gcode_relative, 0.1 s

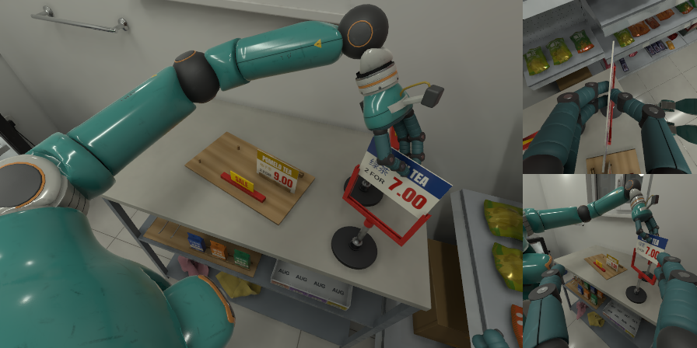R 321 -196 1170, 33 94 -7, 94 -33 8, 126, tips 0 -75 146, 12 74 147, -12 74 147. L 562 -9 1150, 11 -62 -77, -99 -10 -6, 0, tips 0 7 145, 12 -6 146, -12 -6 146. Base. Camera 177 -114 1487, 38 53 -76, 82 -57 1

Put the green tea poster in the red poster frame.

T2 G91 G1 X-0.1 Y-0.1 Z-13.4
